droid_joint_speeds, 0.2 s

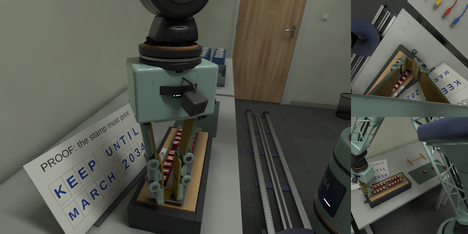R joints -29 28 119 0 33 -92, 586 311 108, 0 0 -100, 86 51 0, 24. Torso joints 37. Base. Camera 512 624 413, 18 -88 -43, -98 -21 3

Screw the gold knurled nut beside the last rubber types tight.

[0.00, 0.00, 0.00, -0.01, -0.01, -0.01, 0.89, 0.000, 0.000, 0.000, 0.00]
